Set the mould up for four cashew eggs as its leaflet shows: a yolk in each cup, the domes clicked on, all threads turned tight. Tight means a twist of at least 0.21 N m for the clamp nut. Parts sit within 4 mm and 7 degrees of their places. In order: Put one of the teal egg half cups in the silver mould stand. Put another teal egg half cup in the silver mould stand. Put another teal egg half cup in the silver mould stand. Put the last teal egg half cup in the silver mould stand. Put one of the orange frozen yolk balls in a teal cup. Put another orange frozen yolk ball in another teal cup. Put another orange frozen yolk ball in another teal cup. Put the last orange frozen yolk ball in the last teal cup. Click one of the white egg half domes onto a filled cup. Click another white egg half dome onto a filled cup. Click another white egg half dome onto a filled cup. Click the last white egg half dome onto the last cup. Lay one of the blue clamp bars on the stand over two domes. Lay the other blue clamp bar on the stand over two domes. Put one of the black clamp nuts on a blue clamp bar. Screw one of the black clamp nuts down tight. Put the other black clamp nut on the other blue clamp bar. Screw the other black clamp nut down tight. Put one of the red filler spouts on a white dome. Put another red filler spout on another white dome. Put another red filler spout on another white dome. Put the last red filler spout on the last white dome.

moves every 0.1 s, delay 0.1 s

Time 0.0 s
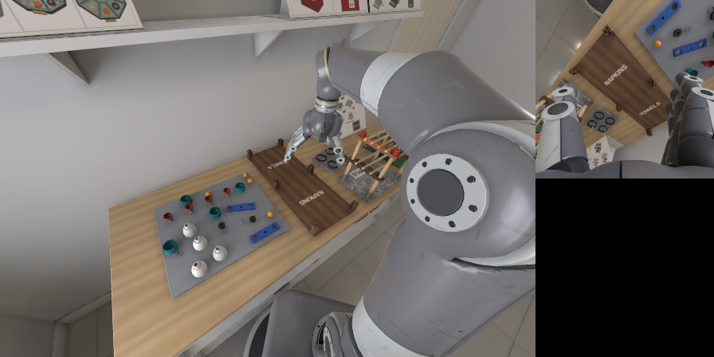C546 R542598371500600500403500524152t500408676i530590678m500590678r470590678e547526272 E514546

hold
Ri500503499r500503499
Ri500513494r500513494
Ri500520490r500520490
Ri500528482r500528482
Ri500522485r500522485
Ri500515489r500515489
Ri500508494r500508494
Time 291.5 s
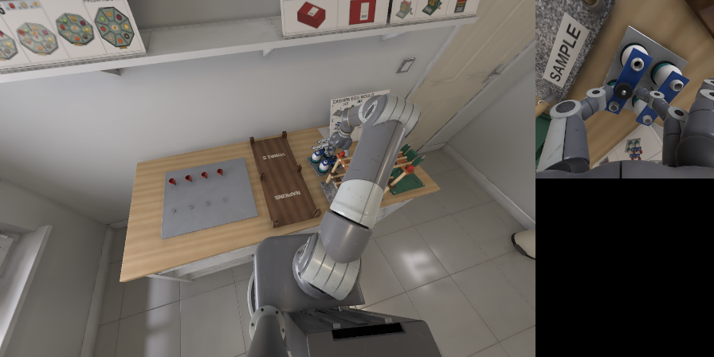C557 R599702420500600499425500566037t500469676i530622659m500529678r470624657e579574343 E495557

R500501499t500504500i500503498m500496500
R500502499t500505500m500495500
R501502499500500500500t500505500
Rt500505500m500495500
Rt500505500m500495500
Rt500502500m500501500
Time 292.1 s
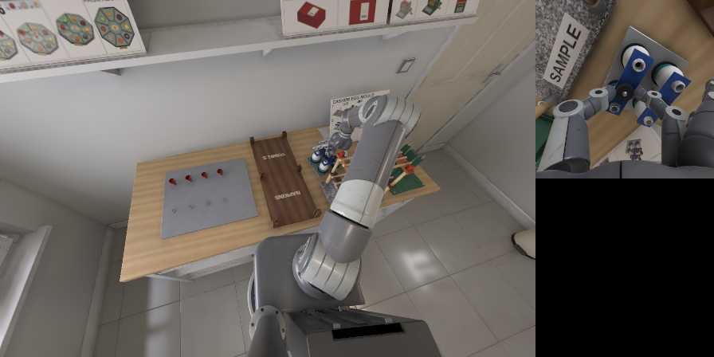C557 R599703419500600499425500566026t500474676i530624657m500524678r470624657e579574343 E495557

Rt500510496i500497503m500485494r500497502
Rt500520492i500493506m500469486r500493506
Rt500528487i500493506m500457478r500493506
Ri500492506r500492506
R500499500t500528487i500492506r500492506
Ri500492506r500492506
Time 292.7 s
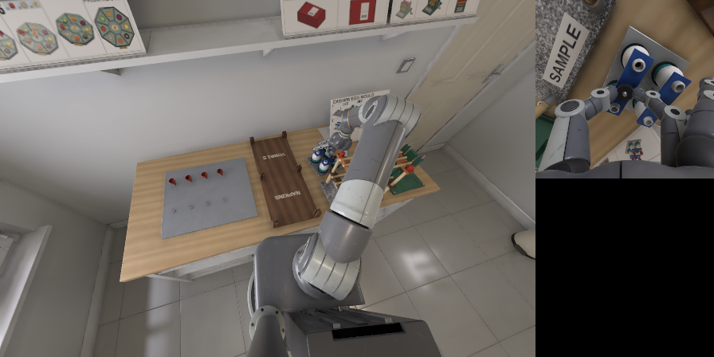C557 R599703419500600499425500566022t500476675i530616664m500522677r470616664e579575343 E495557

R500498500i500492505r500492505
Ri500492505r500492505
Ri500492505r500492505
Ri500492505r500492505
Ri500492504r500492504
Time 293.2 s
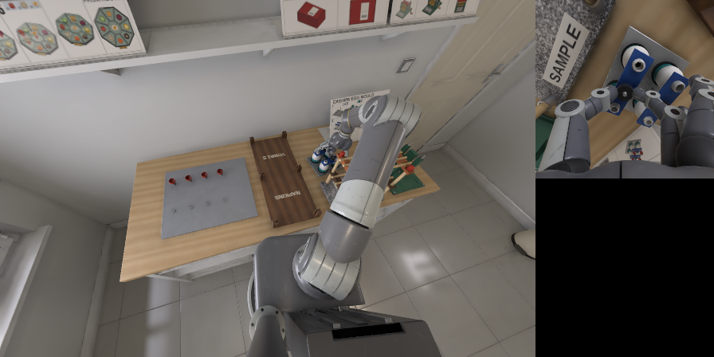C557 R599703419500600499425500566022t500476675i530605672m500522677r470604672e579574343 E495557

Rr500496502
Ri500515490r500514491
R500498500i500516490r500516490
Ri500516490r500516489
Ri500514489r500515488
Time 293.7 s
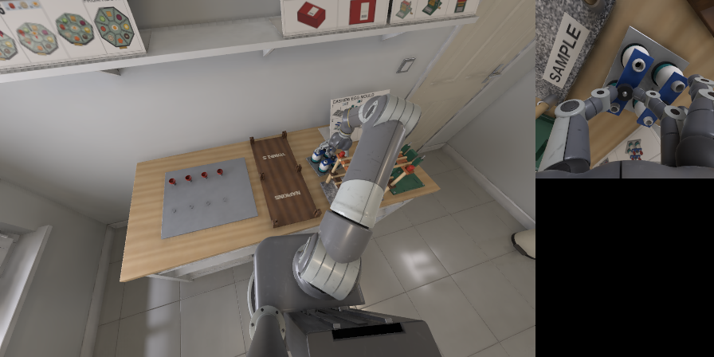C557 R599703419500600499425500566022t500476675i530612667m500522677r470613667e579574343 E495557

Ri500511491r500513489
Ri500510492r500509492
Ri500505496r500504497
hold
hold
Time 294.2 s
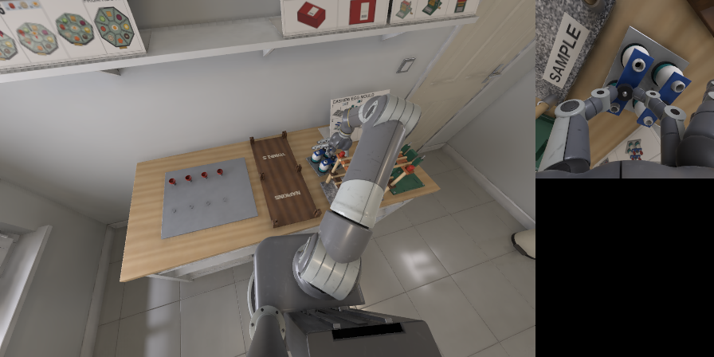C557 R599703419500600499425500566022t500476675i530626656m500522677r470627655e579574343 E495557

hold
R500498500500511500500
R500498500500524500500
R500498500500539500500
R500498500500550500500
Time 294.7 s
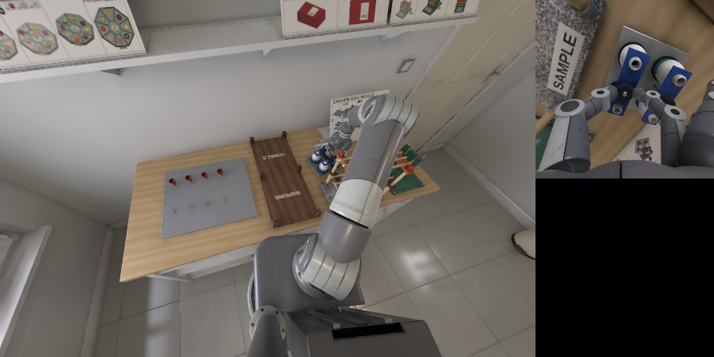C557 R599703419499600500445500583022t500476675i530626656m500522677r470626655e576574344 E495557

R500498500500554500500
R500498500500556500500
R500498500500556500500
R500498500500555499500
R500498500500555499500
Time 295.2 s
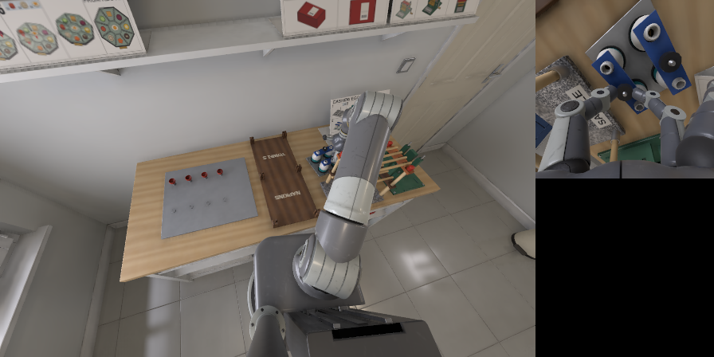C557 R599703419499600500546500589022t500476675i530626656m500522677r470626655e567573348 E495557

R500498500500555500500
R501498500500555500500
R501498500500556500500
R500498499500556500500
R500498499500553500500
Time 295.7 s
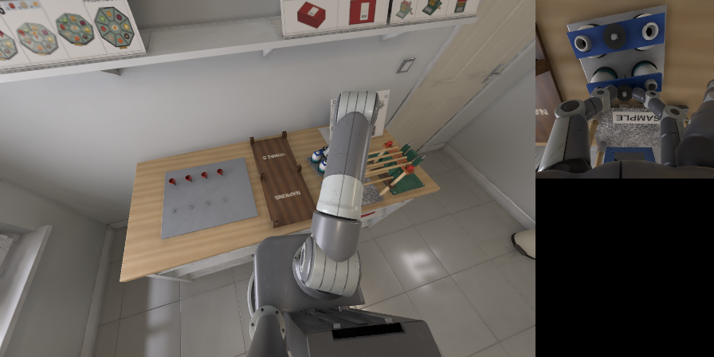C557 R599703419500600501600500500022t500476675i530626656m500522677r470626655e556575351 E495557

R500498500500542500500e488504504
R500498499500529500500
R500498499500514500500
R500498500500504500500
hold
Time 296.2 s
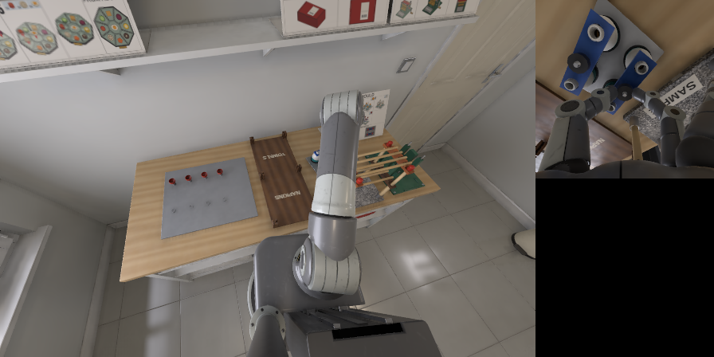C557 R599703419500600501584500445022t500476675i530626656m500522677r470626655e552577353 E495557

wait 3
R500497499
hold
hold
R500496499t500515495m500478492
Rt500499500m500499500
R500495499500497500500t500498500m500501500
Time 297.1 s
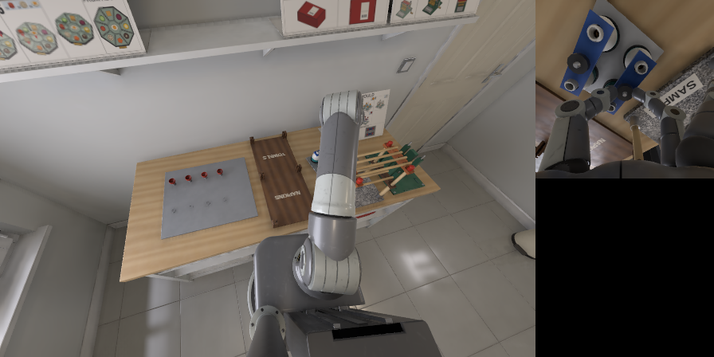C557 R599703419500600501584500445023t500476675i530626656m500522678r470626655e552576353 E495557

R500495499500491500500t500497500m500502500
R500498499500479500500t500497499m500503499
R500501500500466500500t500497500m500504500
R500500500500457500500t500497500
R500499500500451500500t500497500i500499501m500503500r500499501
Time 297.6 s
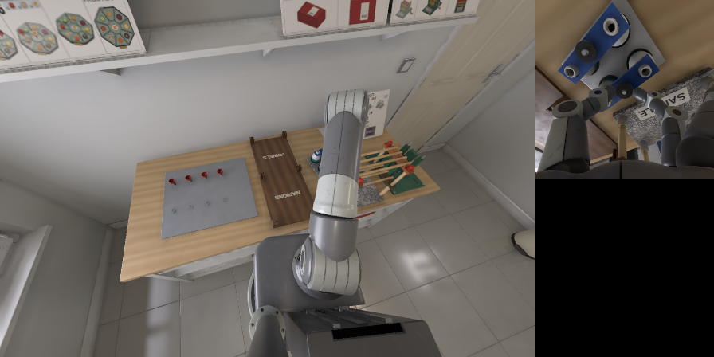C557 R600701419500600501599500483031t500472675i530626656m500526678r470626655e557574351 E495557

R500500500500449500500m500502500
R500500500499449500500
R500500500499450500500r500499501
R500500500500450501500
R500500500500449501500
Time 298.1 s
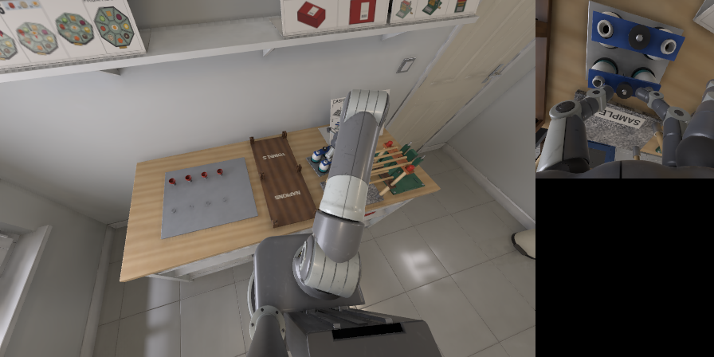C557 R599701419500600500569500573036t500469675i530625657m500528678r470625656e567573347 E495557

R500499500500449500500t500499501
R499500500500450500500
R499500500500449500500
R500500500500449500500
R501500500500451500500
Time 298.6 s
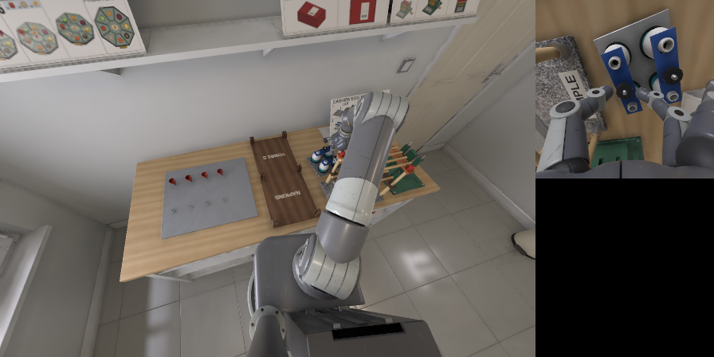C557 R599701419500600500476500597037t500468676i530625657m500529678r470625657e575573344 E495557

R500501500500458500500
R500501500500467500500
R500501499500482500500
R500500500500495500500
hold
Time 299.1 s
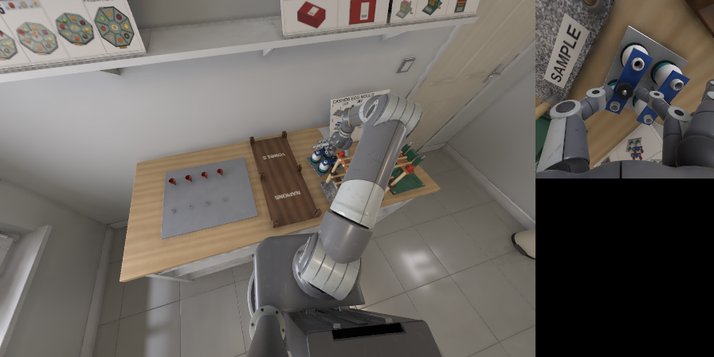C557 R599702419500600500425500566037t500468676i530625657m500529678r470625657e579574342 E495557

hold
hold
hold
R500501500
R500502500
hold
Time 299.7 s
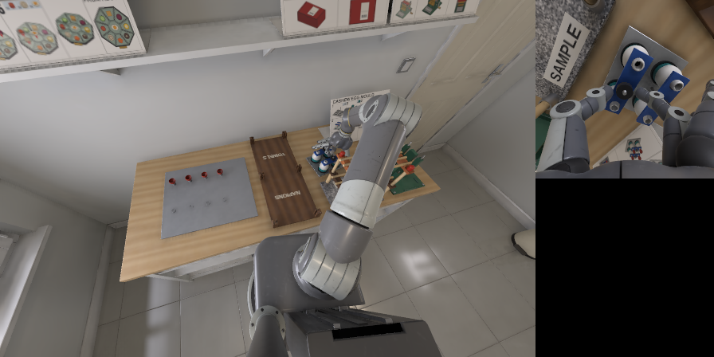C557 R599702419500600500425500566037t500468676i530625657m500529678r470625657e579574343 E495557

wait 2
R500500499t500506500m500496501
R500501499
R500501500m500496500
Rt500506500m500494500
Rt500506500m500494500
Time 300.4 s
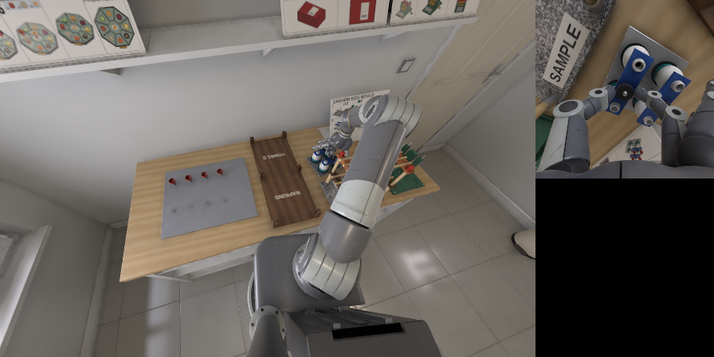C557 R599703419500600500425500566028t500474676i530625657m500525678r470625657e579574343 E495557

Rt500502499m500498499
Rt500511495i500496503m500483493r500497502
Rt500522490i500493506m500467484r500494505
Rt500529486i500493506m500457477r500492507
Rt500528487i500492506r500492506
Ri500492506r500492506
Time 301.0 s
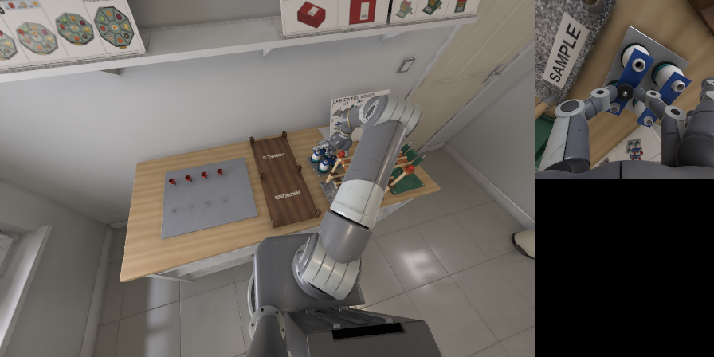C557 R599703419500600500425500566023t500476675i530619662m500522677r470619662e579574343 E495557

Ri500492506r500492506
Ri500492505r500492505
R499498500i500492505r500492505
Ri500492505r500492505
Ri500492505r500492504
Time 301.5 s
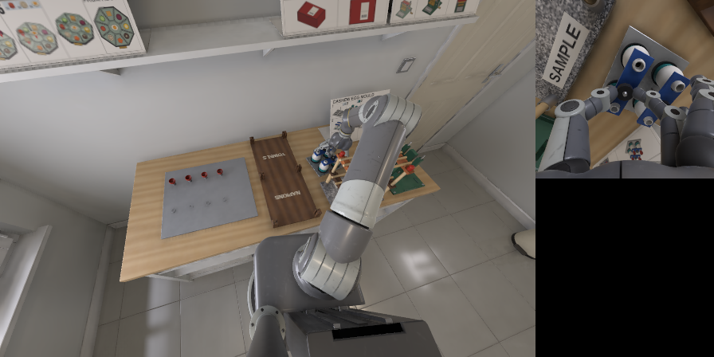C557 R599703419500600500425500566023t500476675i530606670m500522677r470606671e579574343 E495557

Ri500492504r500493504
hold
Ri500515490r500516490
Ri500516490
Ri500516490r500516489
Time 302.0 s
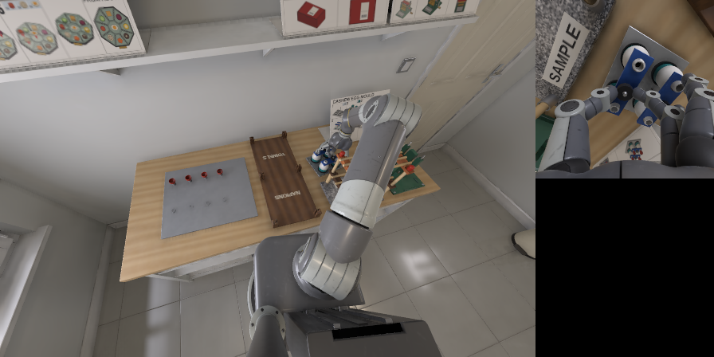C557 R599703419500600500425500566023t500476675i530605671m500522677r470607670e579574343 E495557

Ri500514489r500514489
Ri500511491r500512490
Ri500509493r500508493
hold
hold
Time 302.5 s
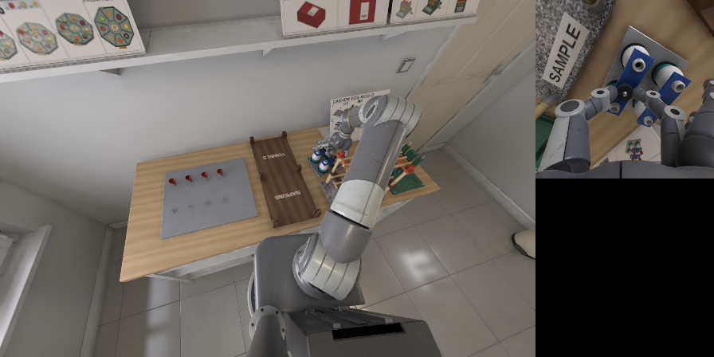C557 R599703419500600500425500566023t500476675i530625657m500522677r470626656e579574343 E495557

hold
hold
R499498500500511500500
R499498500500524500500
R499498500500538500500
R499498500500550500500
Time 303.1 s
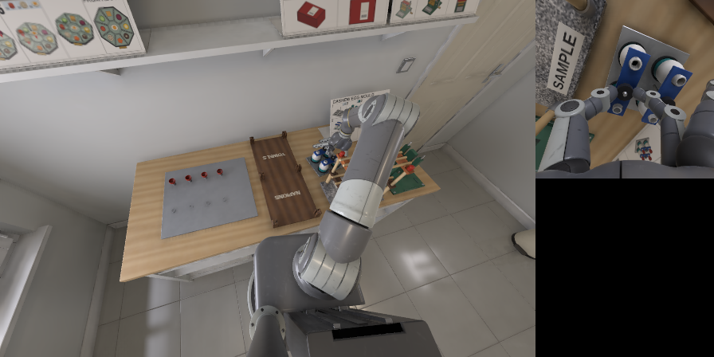C557 R599703419499600500444500583023t500476675i530625657m500522677r470626655e576574344 E495557

R500498501500555500500
R500498501500556500500
R500498500500556500500
R500498500500556500500
R500498500499555500500
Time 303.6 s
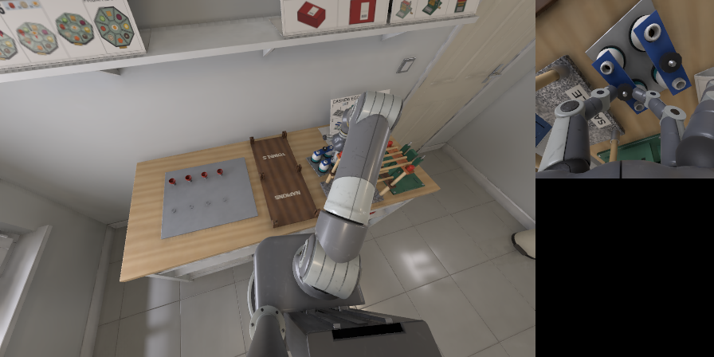C557 R599703419499600501546500589023t500476675i530625657m500522677r470626655e567573347 E495557

R500498500499555500500
R500498500500556499500
R500498500500555499500
R500498500500555500500
R500498500500553500500e485503505
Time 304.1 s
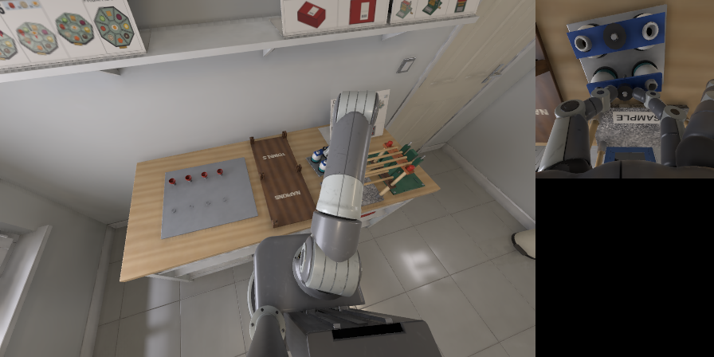C557 R599703419500600501600500501023t500476675i530625657m500522677r470626655e556575351 E495557

R500498500500542500500
R500498499500529500500
R500498499500515500500
hold
hold
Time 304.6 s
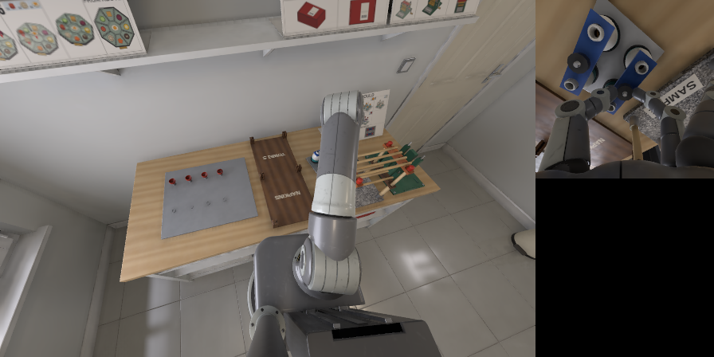C557 R599703419500600500583500445023t500476675i530625657m500522677r470626655e552577353 E495557

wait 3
R501497499
hold
hold
Rt500514495i500501499m500477491
R500496499t500501500i500501500m500499500
R500495499500497500500t500498500m500501500
R500496499500491500500t500498500m500503500
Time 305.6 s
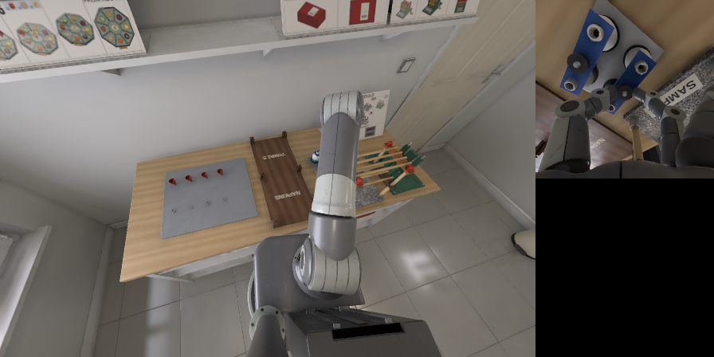C557 R599703419500600500584500446026t500474676i530626656m500523678r470626655e552576353 E495557

R500498499500479500500t500497499i500499501m500503499
R500500499500467500500t500497500m500504500
R501500500500457500500t500497500
R500500500500451500500t500497500m500503500r500499501
R499500500500450500500m500502500
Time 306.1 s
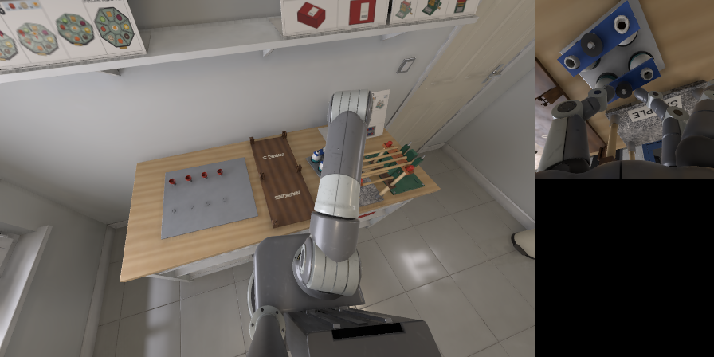C557 R600702419500600501600500502033t500471676i530625656m500527678r470626655e559574350 E495557

R499500500500449501500
R500500500500449501500r500499501
R501499500500450500500
R500499500500449500500
R500500500500449500500
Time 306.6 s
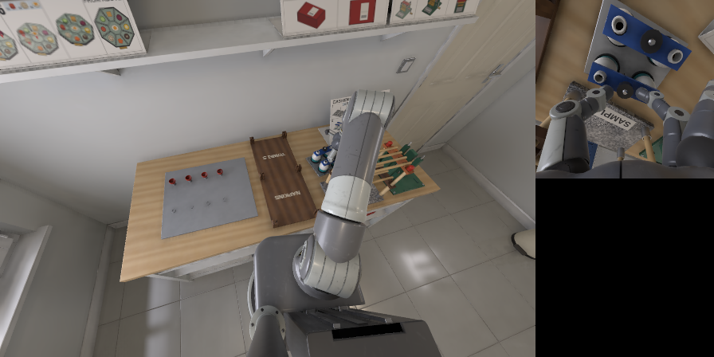C557 R599702419499600501553500585036t500469676i530625656m500529678r470625657e569572347 E495557

R500500500500449500500
R500500500500449500500
R500500500500450500500
R500500500500451500500
R500501500500458500500
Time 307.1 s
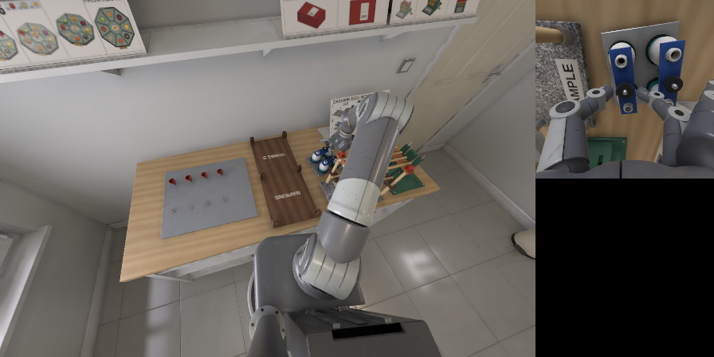C557 R599702419499600500457500590036t500469675i530625656m500529678r470625657e577573343 E495557

R500501499500468500500
R499501500500482500500
hold
hold
hold
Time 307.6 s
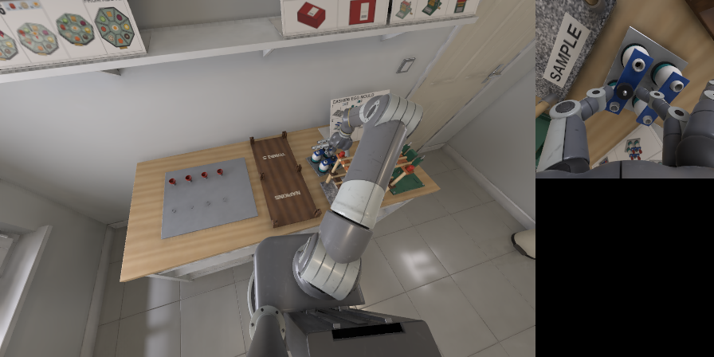C557 R599702419500600500425500566036t500469675i530625656m500529678r470625657e580574342 E495557

hold
hold
R500501500
hold
R500501500
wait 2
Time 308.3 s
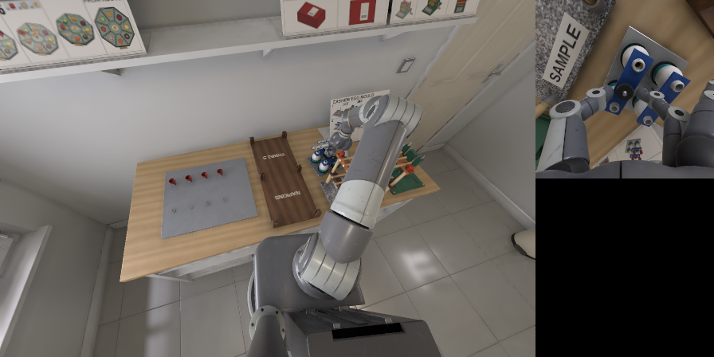C557 R599703419500600500425500566036t500469675i530625656m500529678r470625657e580574343 E495557

Rt500503500m500497500
R500501500t500504500m500496500
hold
Rt500504500m500496500
Rt500504500m500496500
Rt500504500m500496500
Rt500499500m500499500
Rt500510497i500497502m500484494r500497502
Rt500520492i500494505m500468486r500494505
Rt500528487i500492507m500459478r500493506
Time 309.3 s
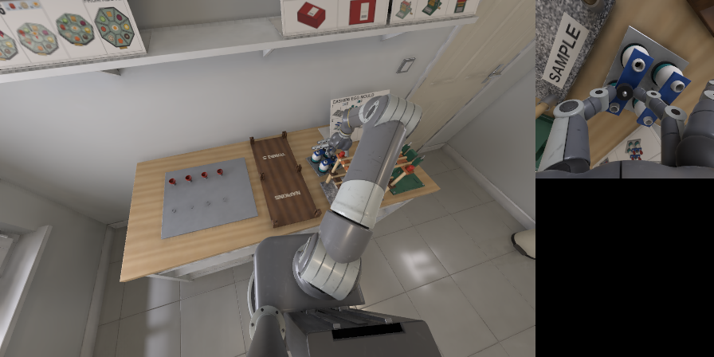C557 R599703419500600500425500566024t500475675i530623658m500522677r470623658e580575343 E495557

Ri500492506r500492506
Rt500528488i500492506m500460479r500492506
Ri500492506r500492506
Ri500492505r500492505
Ri500492505r500492505
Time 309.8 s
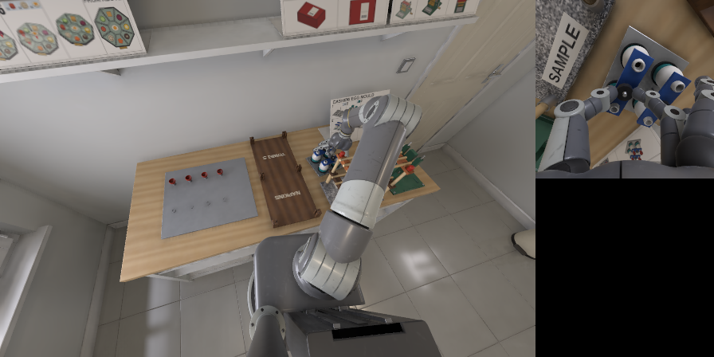C557 R599703419499600500425500566022t500476675i530612667m500522677r470612667e580575343 E495557

Ri500492505r500492505
Ri500492505r500492505
Ri500492504r500492505
Ri500495502r500494503
hold
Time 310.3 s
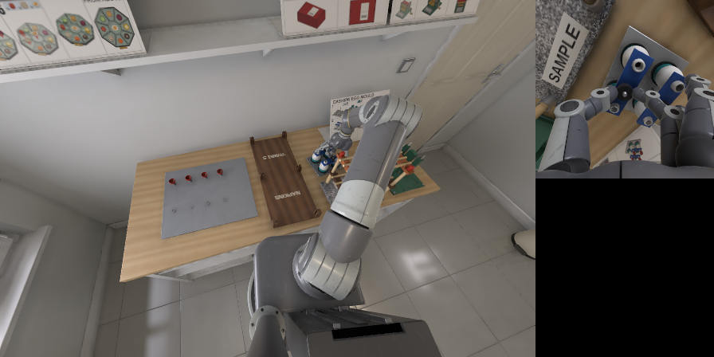C557 R599703419499600500425500566022t500476675i530599675m500522677r470600674e580575343 E495557

Ri500496501
R500498500r500496501
hold
Ri500499501r500495502
hold
Ri500512494r500514492
Ri500517491r500516490
Ri500517490r500516490
Ri500516489r500515489
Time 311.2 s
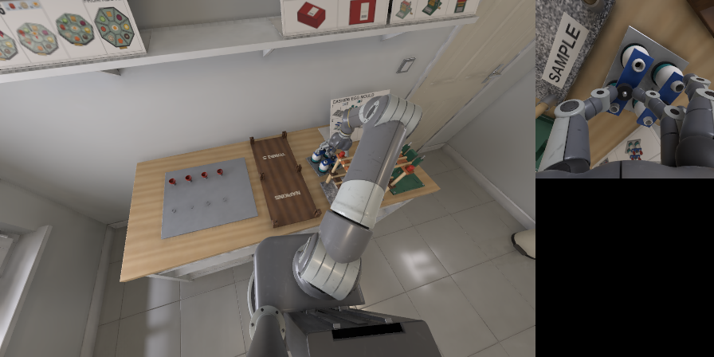C557 R599703419499600500425500566022t500476675i530607670m500522677r470611667e580575343 E495557

Ri500515488r500513490
Ri500512490r500510492
Ri500508493
hold
hold
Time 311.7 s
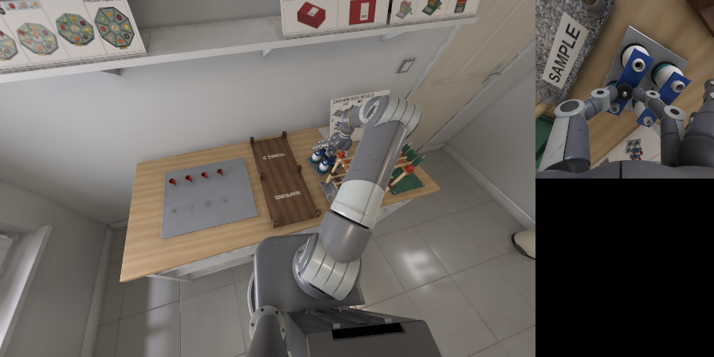C557 R599703419499600500425500566022t500476675i530625656m500521677r470626655e580574343 E495557

hold
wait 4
R500498500499511500500
R500498500499524500500
R500498500500538500500
R500498500500550499500
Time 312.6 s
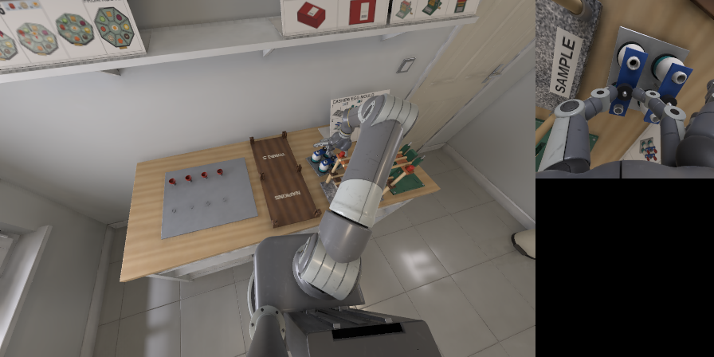C557 R599703419499600500453500588022t500476675i530625656m500521677r470626655e577574344 E495557

R500498500500555499500
R500498500500556500500
R500498499500556500500
R500498499500555500500
R500498499500555500500
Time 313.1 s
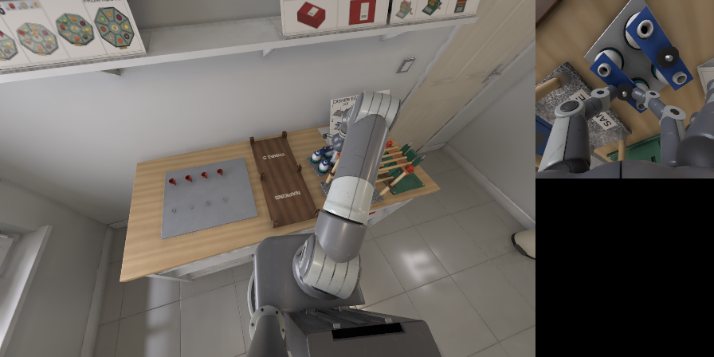C557 R599703419499600500555500583022t500476675i530625656m500522677r470626655e567573347 E495557

R500498499500555500500
R500498499499555500500
R500498499499555500500
R500498499500556499500
R500498499500553499500
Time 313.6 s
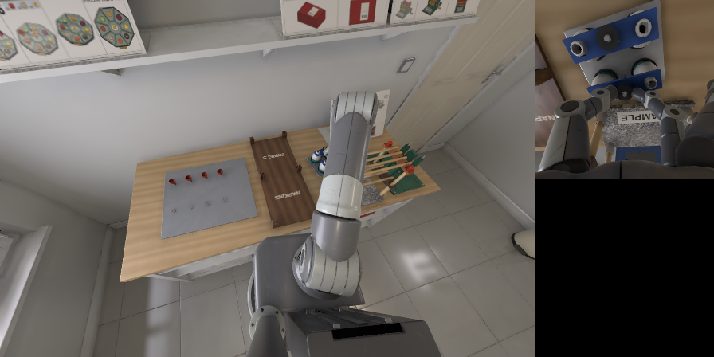C557 R599703419500600501599500490022t500476675i530625656m500521677r470626655e556575351 E495557

R500498499500542500500
R500498499500529500500
R500498499500515500500
hold
R500498499500500500500
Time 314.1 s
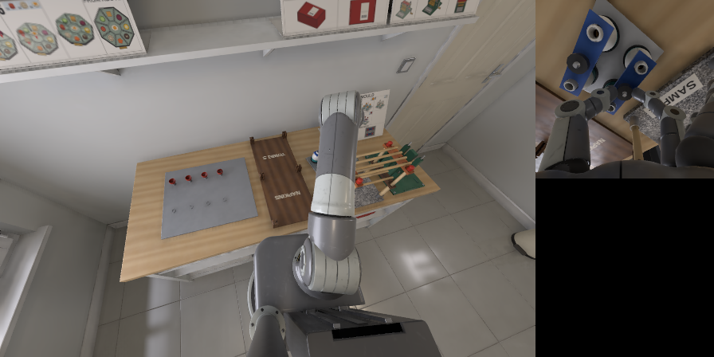C557 R599703419500600500584500445022t500476675i530625656m500521677r470626655e551577353 E495557

hold
Rt500521492i500501500m500469486
R500497499t500507498m500489497
Rt500499500i500499500m500501500
R500496499500497500500t500498500i500500499m500502500
R500496499500491500500t500497499i500502498m500503499
R500498499500479500500t500497499i500503497m500503499
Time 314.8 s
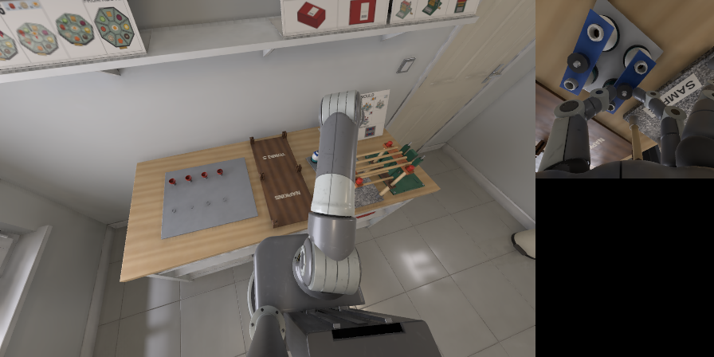C557 R599702419501600501586500449027t500473676i530623659m500524678r470626655e552576353 E495557

R500501500500466500500m500503500
R499501501500457501500t500498500i500503497
R500499500500452500500t500498501m500502501r500499501
R500499500500450500500m500502501
R499500500500449500500t500498501i500502498
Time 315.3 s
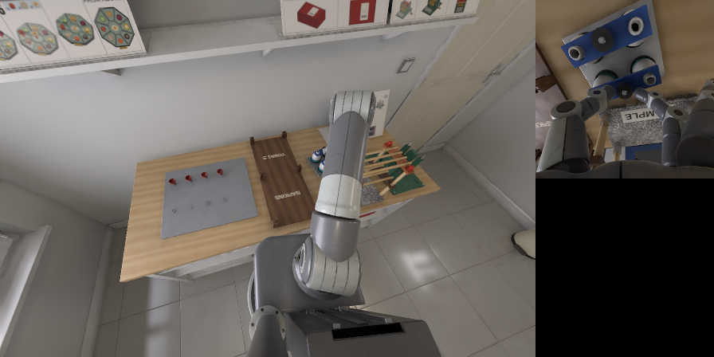C557 R599702419500600501598500522033t500470675i530625657m500527678r470626656e560574350 E495557

R500500500500449500500i500501499m500502500r500499501
R500500500500449500500
R500499500500449500500i500501499
R500499500499449500500i500501499
R500500500499449500500
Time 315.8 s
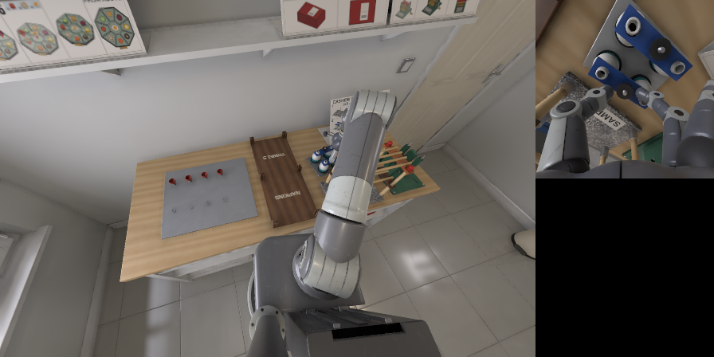C557 R599702419500600501534500594036t500469676i530625657m500529678r470625657e569573346 E495557

R500501500500449501500i500501499
R500500500500450501500
R500500499500452500500
R500500500500458500500
R499501500500467500500
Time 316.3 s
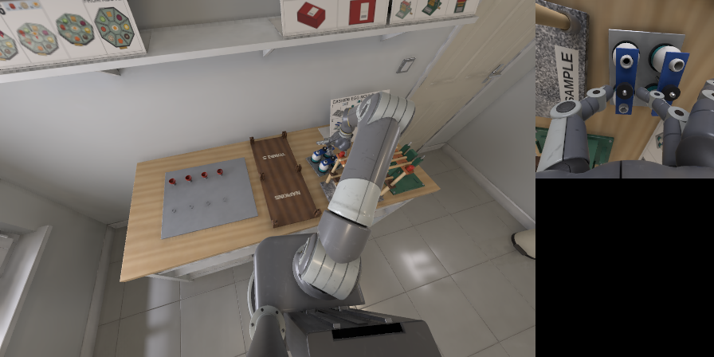C557 R599702419499600500442500582037t500469676i530624658m500529678r470625657e578574343 E495557

R500501500500482500500
R500501500500494500500
hold
R500500500500501500500
Rt500504500i500501499m500496500
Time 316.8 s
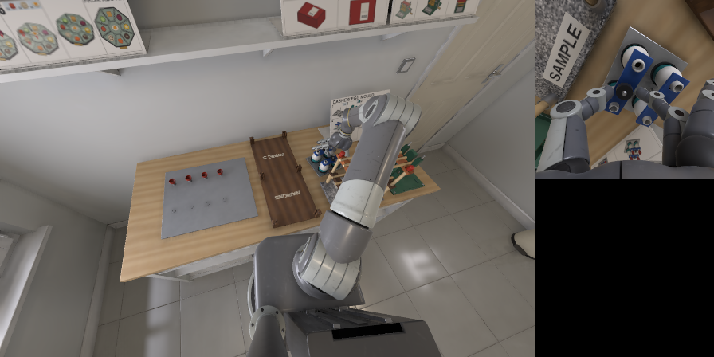C557 R599702419500600500424500565037t500469676i530624658m500529678r470625657e579574343 E495557

R500501500t500505500m500495500e503502499
R500502500t500505500
Rt500505500m500495500
R500500500t500505500m500495500
Rt500501500m500499500
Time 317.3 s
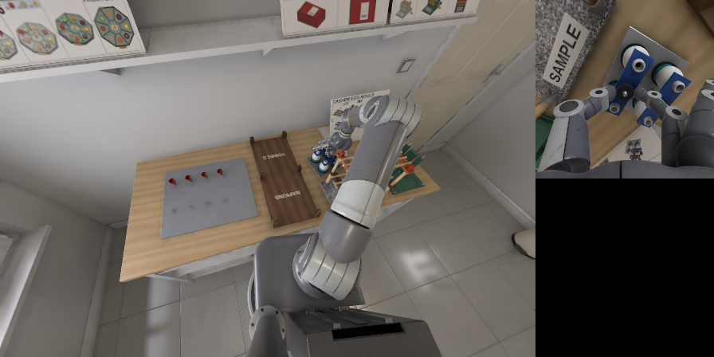C557 R599703419500600500425500566026t500475676i530623658m500524678r470625657e580574343 E495557

Rt500510496i500499500m500484494r500498502
Rt500521491i500496503m500469486r500494505
Rt500529486i500493506m500458477r500492506
Rt500528487i500493505m500459478r500492506
Ri500495504m500459478r500492506
Ri500506495r500508493
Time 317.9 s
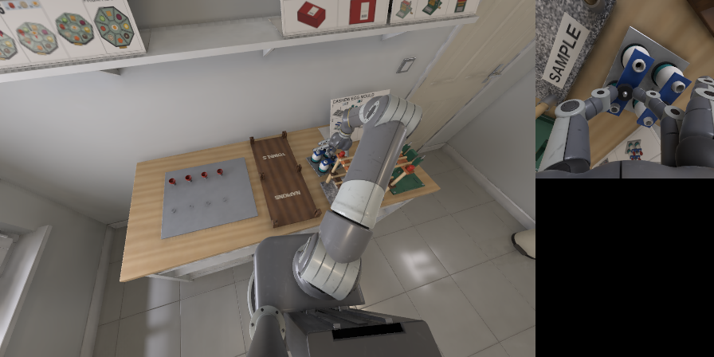C557 R599703419499600500425500566022t500477675i530613667m500522677r470616663e580575343 E495557

Ri500511491r500511491
Ri500509493
Ri500509492
hold
hold
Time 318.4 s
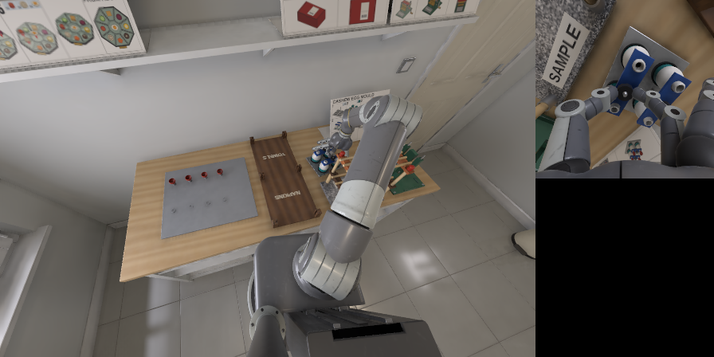C557 R599703419499600500425500566022t500477675i530624658m500522677r470626656e580575343 E495557

hold
hold
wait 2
R500499501500511500500
R500499501500524500500
R500499500500538500500
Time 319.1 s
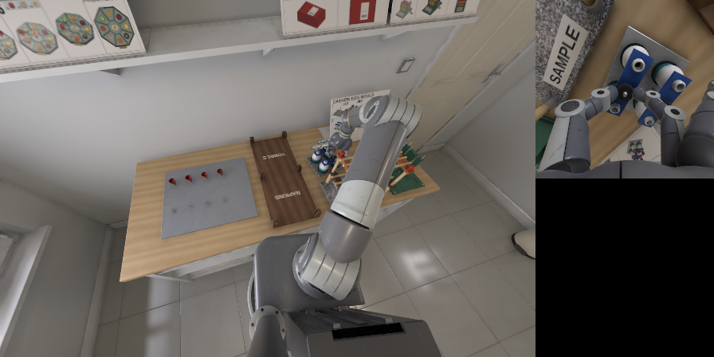C557 R599703419499600500433500575022t500477675i530627655m500522677r470626655e579574343 E495557

R500499500500548500500
R500499500500553500500
R500499500500555499500
R501499500499556499500
R501499500500556500500
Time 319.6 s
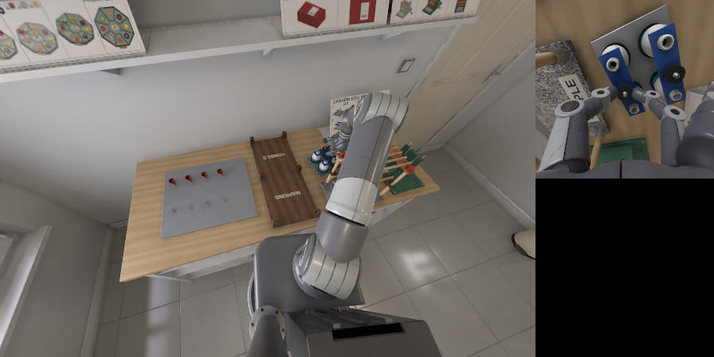C557 R599703419500600500523500597022t500477675i530627655m500522677r470626655e570574347 E495557

R501499500500556500500
R501499500500555500500
R501499500500555500500
R501499499500556500500
R501499499500556500500
